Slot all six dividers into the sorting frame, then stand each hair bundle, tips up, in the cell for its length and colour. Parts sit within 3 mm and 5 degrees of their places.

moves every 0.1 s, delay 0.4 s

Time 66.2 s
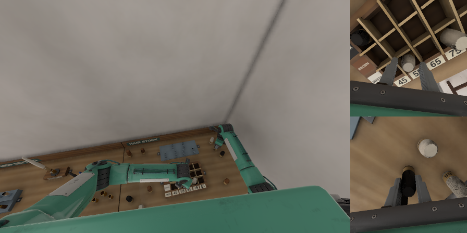C547 R577707361499600499555501584026e590647269 L507707296499600500583500444042e416633287 E494547

R458492464 L443499471e447488477
R458496464 L444500471e448485475
R458499464 L445500471e449482472
R459500464 L445501472e450480470
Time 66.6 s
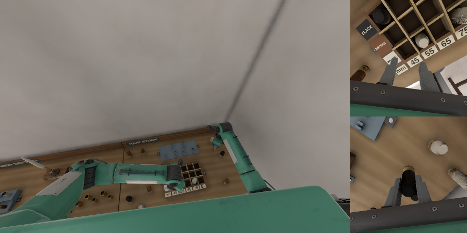C547 R568697354499600500555500584026e589649263 L493698289500600500583500444042e401629286 E494547

R461500466 L448507473e455480469
R465499470 L454513476e464482470
R474499478 L470517484e479489479
R485500486 L487517493e494498491
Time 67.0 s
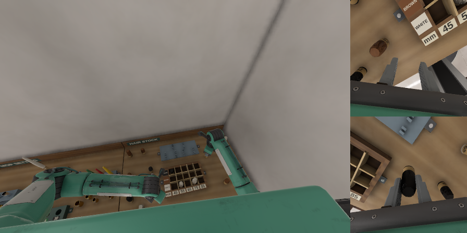C547 R551695339499600500555500584026e583653252 L469698277500600500583500444042e379623275 E494547

R494500494 L497511498
hold
hold
hold
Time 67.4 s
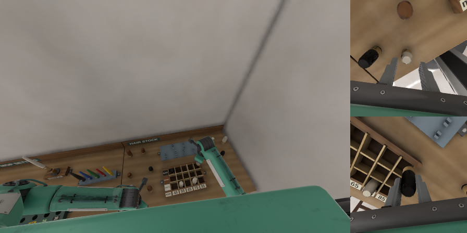C547 R536694327499600500555500584026e577656245 L451703268500600500583500444042e364616263 E494547

hold
hold
R502500499 L501499499
L502499499
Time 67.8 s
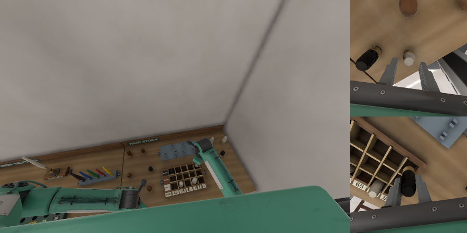C547 R534694325499600499555501584026e576656243 L449706267500600499583500444042e363616262 E494547

hold
hold
hold
R501513499 L500505499
